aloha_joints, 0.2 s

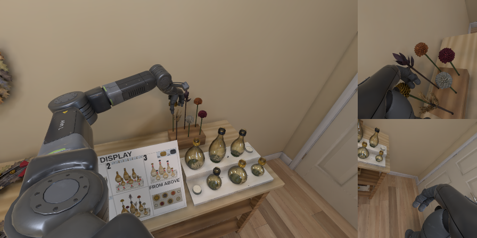R joints 132 89 -94 111 105 -87 1, 346 -397 1266, 0 0 -100, 90 43 0, 43, tips 15 18 124, 24 76 126, 7 76 125, -10 40 66, -21 39 60. L joints 74 75 -68 88 68 -64 30, 512 502 1088, -1 0 -100, -97 -25 1, 66, tips 15 -6 124, 24 -87 125, 6 -87 125, -10 -40 66, -21 -39 60. Torso joints 388. Base. Head 43 37. Camera 54 59 1495, 58 55 -60, 68 -73 0
[1.296, 1.310, -1.182, 1.544, 1.190, -1.124, 0.519, 0.69, 0.015, -0.006, 0.124, 0.024, -0.087, 0.125, 0.006, -0.087, 0.125, -0.010, -0.040, 0.066, -0.021, -0.039, 0.060, 2.302, 1.555, -1.646, 1.938, 1.836, -1.524, 0.021, 0.45, 0.015, 0.018, 0.124, 0.024, 0.076, 0.126, 0.007, 0.076, 0.125, -0.010, 0.040, 0.066, -0.021, 0.039, 0.060, 0.388, 0.000, 0.000, 0.000, 0.751, 0.645]

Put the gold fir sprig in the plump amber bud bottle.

[1.248, 1.311, -1.195, 1.543, 1.176, -1.066, 0.537, 0.69, 0.015, -0.006, 0.124, 0.023, -0.087, 0.125, 0.006, -0.087, 0.125, -0.010, -0.040, 0.066, -0.021, -0.039, 0.060, 2.302, 1.555, -1.646, 1.938, 1.836, -1.525, 0.021, 0.45, 0.015, 0.018, 0.125, 0.024, 0.075, 0.126, 0.007, 0.076, 0.125, -0.010, 0.041, 0.066, -0.021, 0.039, 0.059, 0.388, 0.000, 0.000, 0.000, 0.751, 0.645]
